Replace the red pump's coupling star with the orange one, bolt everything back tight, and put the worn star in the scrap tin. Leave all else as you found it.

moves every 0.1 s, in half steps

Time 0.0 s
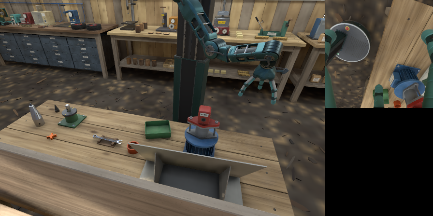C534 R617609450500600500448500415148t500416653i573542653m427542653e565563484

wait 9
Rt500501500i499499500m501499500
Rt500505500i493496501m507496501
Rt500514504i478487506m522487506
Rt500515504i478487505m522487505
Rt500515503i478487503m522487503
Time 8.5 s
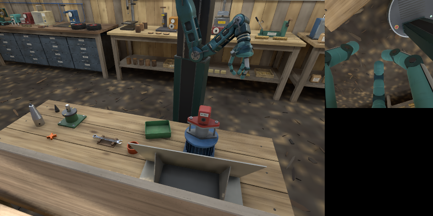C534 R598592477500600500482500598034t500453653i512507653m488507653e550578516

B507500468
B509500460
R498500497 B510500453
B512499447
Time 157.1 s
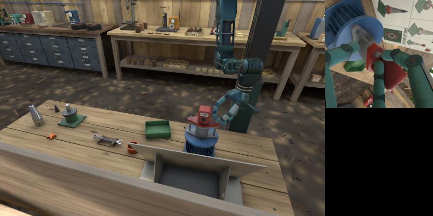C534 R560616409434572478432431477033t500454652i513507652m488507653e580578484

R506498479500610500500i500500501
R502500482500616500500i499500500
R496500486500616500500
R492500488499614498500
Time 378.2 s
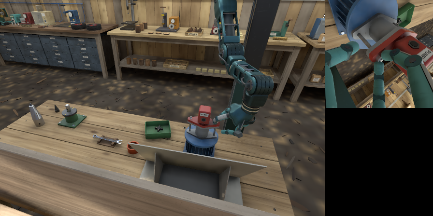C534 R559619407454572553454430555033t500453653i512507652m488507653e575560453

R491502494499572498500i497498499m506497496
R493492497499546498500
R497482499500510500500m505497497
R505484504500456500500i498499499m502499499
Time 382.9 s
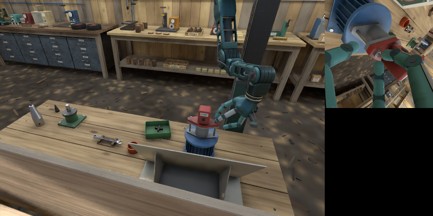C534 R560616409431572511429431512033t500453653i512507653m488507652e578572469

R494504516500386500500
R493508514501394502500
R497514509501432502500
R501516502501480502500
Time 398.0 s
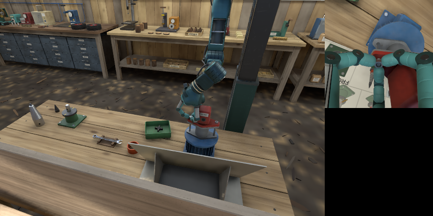C534 R531621416500600501596500472012t500485635i512507636m488507636e563574474

Rt500494500i506503500m495503500
R500500500t500495500
Rt500497501m496502501
Ri502501501
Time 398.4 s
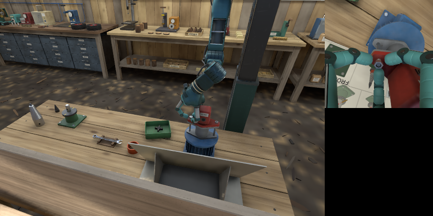C534 R531621417500600501596500472023t500480636i517510636m484509636e563574474

hold
hold
R500484500t500495500i504502500m495503500
R500470500501498497500t500489500i509505500m490506500
R494474502504492478500t500486504i513508506m486508506
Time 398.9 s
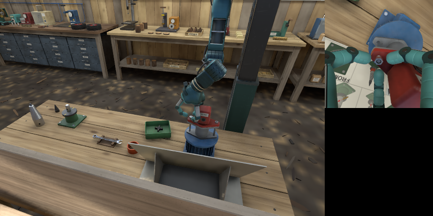C534 R531618416501600501596499472033t500475637i521512636m479512636e563574474

R485486503507484457500t500488507i512507508m488507508
R473490503505476439500
R464490507497472427500
R457488512485470423500
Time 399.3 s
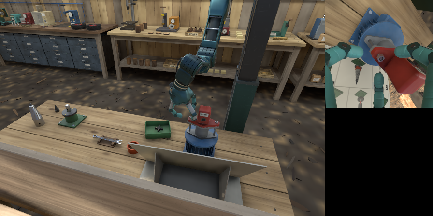C534 R527615417541591507591460487059t500463643i533519644m467519644e550568469

R459486515476474427500
R476490511481486453500
R495496503492496484500
Rt500499501
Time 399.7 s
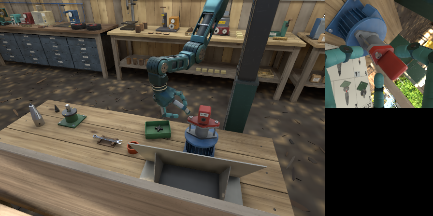C534 R522613420570571504571430504059t500463644i533519644m467519644e537562469

hold
R502500499
hold
hold
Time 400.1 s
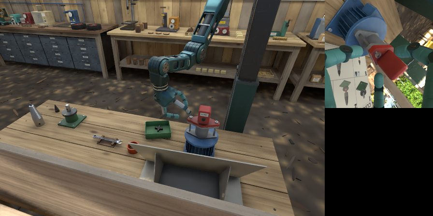C534 R523613419569572504572431504060t500462645i533519644m467519644e537563469

R498502501
hold
hold
hold
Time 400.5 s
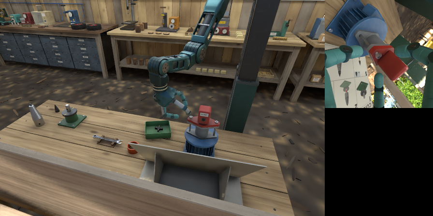C534 R523613419569572504572431504060t500462645i533519644m467519644e537563469

hold
Rt500498505i496497502m504497502
hold
Rt500497505m504497502
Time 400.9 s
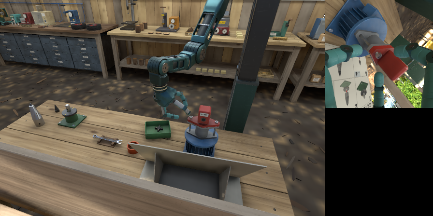C534 R522613419569572504572431504057t500460649i531518646m469518646e537563469

R500500500t500496503i495497502m505497502
Rt500496502i495497502m505497502
Rt500496502m505497502
Ri495497501m505497501
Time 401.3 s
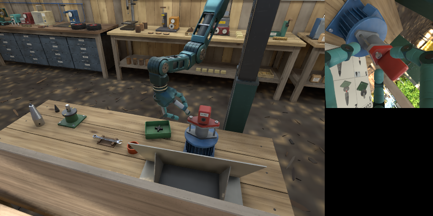C534 R522613419569572504572431504053t500455652i526515648m474515648e537563469

Ri495497502m505497502
Ri495497501m505497501
Ri495497501m505497501
Ri495497501m505497501
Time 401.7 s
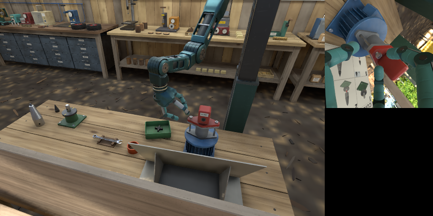C534 R522613419569572504572431504046t500454653i521512650m479512650e537563469

Ri495497501m505497501
Ri495497501m505497501
Ri495497501m505497501
Ri495497501m505497501
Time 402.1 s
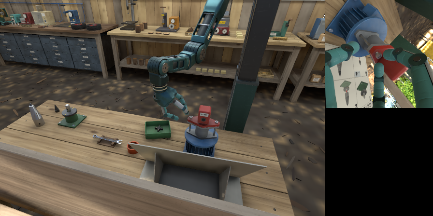C534 R522613419569572504572431504037t500454653i515509651m486508651e537563469

R501498502i497498501m502499501
Ri499499501
hold
hold
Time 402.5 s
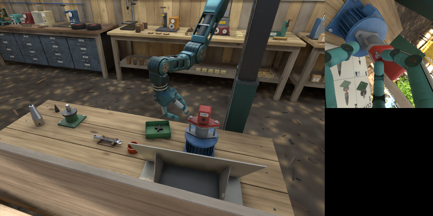C534 R522613419569572504572431504033t500454653i512507653m488507652e537563469

R507502496500486500500
R512504492500470500500
R512502489500464500500
R515502490500466500500
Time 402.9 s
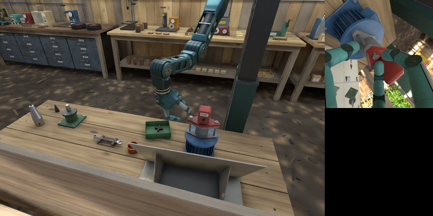C534 R524614419568572516570430516033t500454653i512507653m488507652e537560465

R515502490500466500500
R514504493500466500500
R512504492500466500500
R513504494500468500500
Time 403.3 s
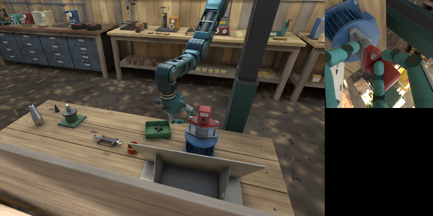C534 R527615417561572535562430535033t500454653i512507653m488507652e539556459

R508500494498480501500
hold
hold
R501500502
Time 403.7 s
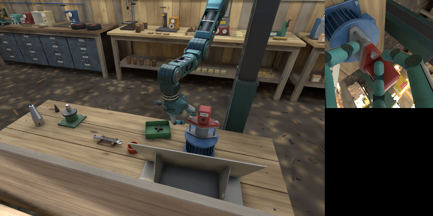C534 R528615417558572538561431539033t500454653i512507653m488507652e540556458

R500502500
R502508496
R504514492
R503516493
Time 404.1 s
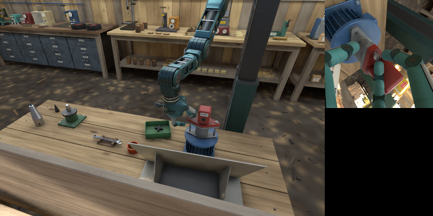C534 R529617416558572538560431539033t500454653i512507653m488507652e540555457

R501514497500506500500
R498510504500532500500
R495506511500560500500m501499500
R494502513500574500500i497498499m503499500
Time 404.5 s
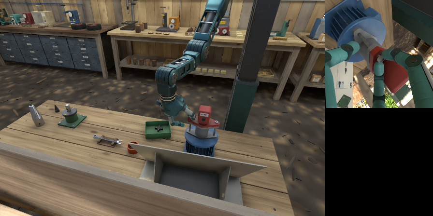C534 R528618416567572519569431520035t500454653i514508653m486508653e539558461

R497500514500578500500i495497498m504498500
R502500513500578500500i494497497m506497499
R503500512500576500500m507496497
R505500511502576499500i495497497m508496496
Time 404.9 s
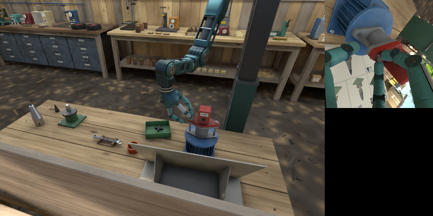C534 R528618417566572479569431479034t500454653i512507652m486508654e543569475

R505502511502576499500
R506502508499576498500
R507500507499574498500
R508500509500576500500
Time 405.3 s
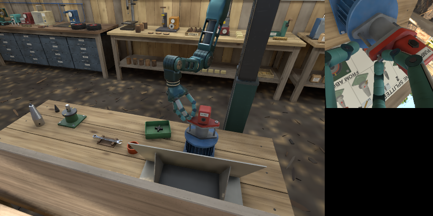C534 R529618418545572447546430445034t500454653i512507652m487507654e552577487

R509500506502572499500
R507492503502544499500
R501484502
hold
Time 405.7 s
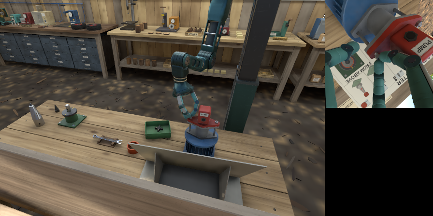C534 R530616419529572437530431434027t500454653i508505650m492505651e558580493

R499496498i504502502m496502500
Rm493504502
Ri504502502m494503502
R500500500500492500500m498501501
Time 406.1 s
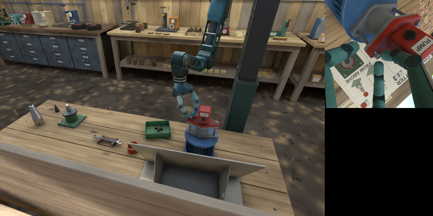C534 R530616419530572438531431434034t500454653i512507652m487508653e558580493

R494500494500454500500m501500500
R488500489500410500500
R486500486500388500500
R489500483500386500500
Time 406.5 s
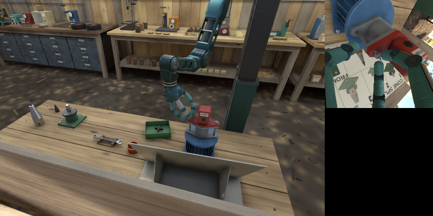C534 R528616417562572468564430467033t500454653i512507652m487507653e548574482

R496500483500386500500
R500500486500386500500
R506502487498384501500
R507504488498394501500
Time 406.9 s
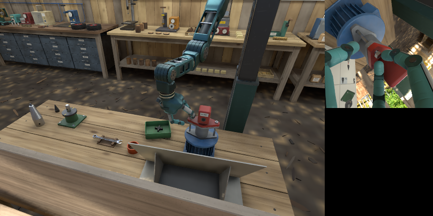C534 R529616415565571525566430526033t500454653i512507652m488507653e539559463

R504510495499434503500
R500514500501480502500
R498510508500528500500
R496504512498562501500
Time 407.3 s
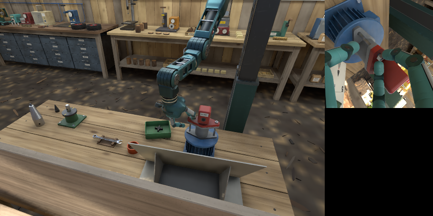C534 R528618415561572533564430533035t500454653i514508653m487507653e539555458

R498504516500576500500i497498500m501499500
R500502514500578500500i495497499m502499499
R502502513500580500500i494497499m503498499
R503502512502580499500i494496498m505497498
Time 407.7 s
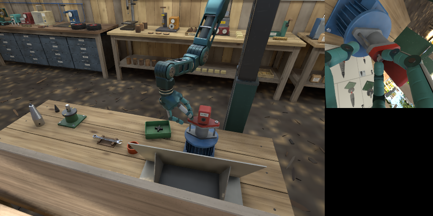C534 R528618417568573490572431490034t500454653i512507653m487508653e542566471

R505502511501578497500i494497497m506497497
R507502510499578498500m506496497
R507502510500580500500
R508502509502580499500
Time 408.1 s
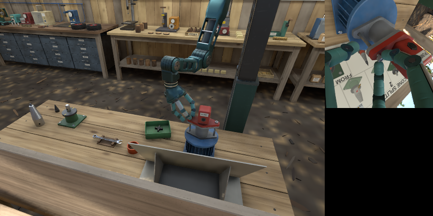C534 R529618418552572454555431453033t500454653i512507653m487507653e549575484

R509502506501578497500
R509500506499572498500
R505492504500546500500
R500486500502512499500
